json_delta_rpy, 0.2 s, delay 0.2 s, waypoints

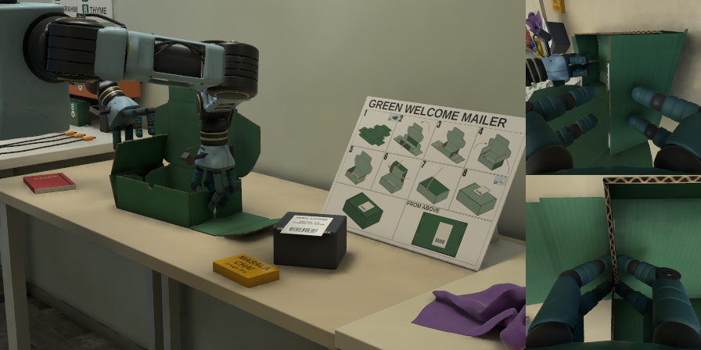R 477 -80 41, 0 0 -100, -10 100 0, 0, tips 19 -4 130, 19 9 127, -19 6 127, -19 -8 128. L 447 147 142, 8 -74 -67, -6 67 -74, 36, tips 19 26 111, 19 -26 111, -19 -26 111, -19 26 111. Base. Camera -624 -1462 524, 65 72 -23, 74 -67 -1

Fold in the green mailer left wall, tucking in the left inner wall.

{"right": {"position": {"x": 0.9, "y": -1.0, "z": -4.0}, "rotation": {"roll": -0.1, "pitch": 0.3, "yaw": -0.4}, "thumb": {"thumb_x": 0.1, "thumb_y": 9.6, "thumb_z": -4.9}, "index": {"index_x": 0.0, "index_y": -10.8, "index_z": -4.7}, "middle": {"middle_x": 0.0, "middle_y": -9.5, "middle_z": -4.2}, "ring": {"ring_x": 0.0, "ring_y": 9.7, "ring_z": -4.2}}, "left": {"position": {"x": 4.4, "y": -33.8, "z": -8.3}, "rotation": {"roll": 0.0, "pitch": 0.0, "yaw": -0.4}, "grip": 0.33, "thumb": {"thumb_x": 0.0, "thumb_y": 0.7, "thumb_z": -0.4}, "index": {"index_x": 0.0, "index_y": -0.7, "index_z": 0.8}, "middle": {"middle_x": 0.0, "middle_y": -0.9, "middle_z": 0.3}, "ring": {"ring_x": 0.0, "ring_y": 0.2, "ring_z": 0.1}}, "base": {"forward": -0.3, "left": 0.0, "turn_left": 0.0}}
